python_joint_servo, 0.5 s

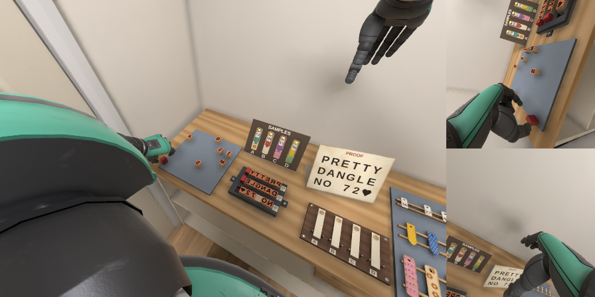R joints 110 11 -85 77 -109 86 -115, 552 52 1225, 0 0 -100, 100 0 0, 96, tips 15 -12 123, 21 106 124, 4 106 125, -13 107 122, -28 104 102. L joints 48 116 -98 128 -19 -20 76, 269 492 885, 13 40 -91, -95 30 -1, 25, tips 15 -19 124, 16 -74 126, 7 -43 74, -10 -40 66, -22 -39 59. Torso joints 333. Base. Head 37 46. Camera 83 49 1388, 52 42 -74, 60 -80 -3
right.servo_j([1.924, 0.195, -1.490, 1.338, -1.895, 1.507, -2.002])
right.gripper.move(0.096)
right.move_thumb(0.015, -0.012, 0.123)
right.move_index(0.021, 0.106, 0.124)
right.move_middle(0.004, 0.106, 0.125)
right.move_ring(-0.013, 0.107, 0.122)
right.move_little(-0.028, 0.104, 0.102)
left.servo_j([0.830, 2.031, -1.719, 2.228, -0.336, -0.348, 1.328])
left.gripper.move(0.025)
left.move_thumb(0.015, -0.019, 0.124)
left.move_index(0.016, -0.074, 0.126)
left.move_middle(0.007, -0.043, 0.074)
left.move_ring(-0.010, -0.040, 0.066)
left.move_little(-0.022, -0.039, 0.059)
torso.move(0.333)
base.move(0.000, 0.000, 0.000)
head.move(0.649, 0.801)

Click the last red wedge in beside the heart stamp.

left.servo_j([0.783, 1.917, -1.661, 2.171, -0.133, -0.611, 1.341])
left.move_middle(0.007, -0.044, 0.073)
